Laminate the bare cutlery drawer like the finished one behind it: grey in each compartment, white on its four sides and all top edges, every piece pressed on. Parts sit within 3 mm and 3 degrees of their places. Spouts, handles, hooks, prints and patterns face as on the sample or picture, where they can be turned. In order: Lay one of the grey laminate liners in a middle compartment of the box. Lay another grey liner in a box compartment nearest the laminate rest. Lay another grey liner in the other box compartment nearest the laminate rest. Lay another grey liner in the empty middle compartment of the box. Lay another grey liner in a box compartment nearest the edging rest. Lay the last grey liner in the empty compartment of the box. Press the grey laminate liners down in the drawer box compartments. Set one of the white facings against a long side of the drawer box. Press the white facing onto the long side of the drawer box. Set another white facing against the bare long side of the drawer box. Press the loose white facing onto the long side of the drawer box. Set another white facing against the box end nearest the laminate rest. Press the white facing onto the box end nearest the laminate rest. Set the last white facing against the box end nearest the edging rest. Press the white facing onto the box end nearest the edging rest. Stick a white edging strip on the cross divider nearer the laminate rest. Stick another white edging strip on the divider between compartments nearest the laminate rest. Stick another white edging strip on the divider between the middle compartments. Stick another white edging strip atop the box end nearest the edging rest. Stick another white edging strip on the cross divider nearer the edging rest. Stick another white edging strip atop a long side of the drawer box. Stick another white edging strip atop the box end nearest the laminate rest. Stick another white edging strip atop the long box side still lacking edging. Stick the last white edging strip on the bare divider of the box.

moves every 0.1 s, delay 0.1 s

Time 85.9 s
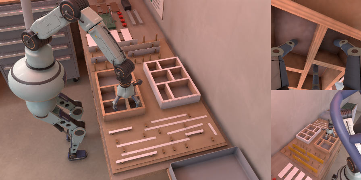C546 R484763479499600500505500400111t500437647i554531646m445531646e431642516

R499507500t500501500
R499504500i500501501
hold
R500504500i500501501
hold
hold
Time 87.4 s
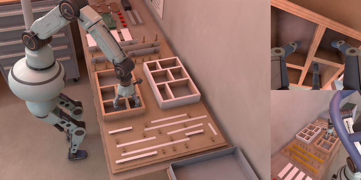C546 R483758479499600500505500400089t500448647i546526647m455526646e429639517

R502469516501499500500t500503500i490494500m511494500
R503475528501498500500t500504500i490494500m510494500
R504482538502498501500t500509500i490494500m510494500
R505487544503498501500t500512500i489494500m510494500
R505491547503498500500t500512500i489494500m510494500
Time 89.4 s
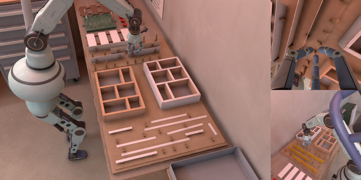C546 R495743574495599516521516404018t500483646i515509647m485509646e427631555

R505504546503498500500
R505505543503498500500
R504504535502498500500
R502503524
R501502512
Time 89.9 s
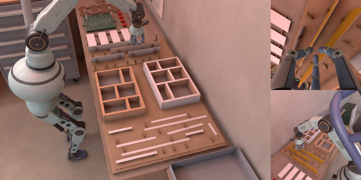C546 R498746597495598519524519405018t500483646i515508647m485509646e431637565

R500501504501500500500
hold
hold
hold
R500507500501500500500
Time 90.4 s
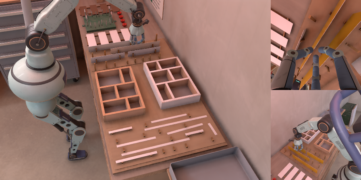C546 R498746598495598520524520405018t500483646i515508647m485509646e431638566

R499515501
R499517502501499500500
R499514504
R499511504
R499509504
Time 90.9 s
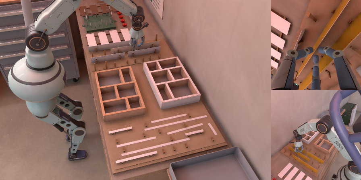C546 R498753599494598521525522406018t500483646i515508647m485509646e433640566

hold
R500502501
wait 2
Rt500504500i496497500m504498500
hold
Rt500504500i495497500m504498500
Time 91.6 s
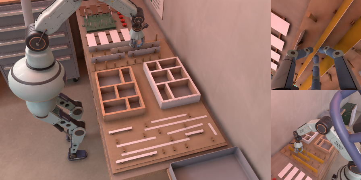C546 R497754600494598521525522406017t500484646i514508647m486508647e434641567

Rt500504500i495497500m504497500
Rt500504501i495498500m504497500
Rt500504501i495497500m504497500
Rt500505500i495497499m505497500
Rt500502499i497498498m502499499
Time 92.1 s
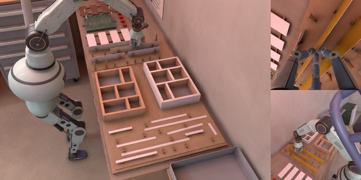C546 R497754600494598521525522406004t500490647i508505648m491505647e434641567

Rt500505497i494496496m506496496
Rt500508495i490493493m509494493
Rt500510495i489493493m510493493
Ri489493493
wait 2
R501489497
